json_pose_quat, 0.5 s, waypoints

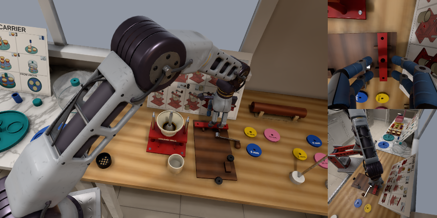R 570 -604 71, -1 0 -100, 96 -27 -1, 40, tips 18 -28 147, 18 27 146, -18 28 147, -18 -28 146. Base. Camera 126 -239 708, 63 -20 -75, -23 -97 7
{"arm": {"position": [0.570, -0.604, 0.071], "rotation": [0.000, -0.798, -0.602, 0.004], "gripper": 0.040, "thumb": [0.018, -0.028, 0.147], "index": [0.018, 0.027, 0.146], "middle": [-0.018, 0.028, 0.147], "ring": [-0.018, -0.028, 0.146]}, "base": [0.000, 0.000, 0.000]}

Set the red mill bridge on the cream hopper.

{"arm": {"position": [0.571, -0.604, 0.035], "gripper": 0.033, "thumb": [0.018, -0.023, 0.146], "index": [0.018, 0.023, 0.146], "middle": [-0.018, 0.024, 0.146], "ring": [-0.018, -0.024, 0.146]}}
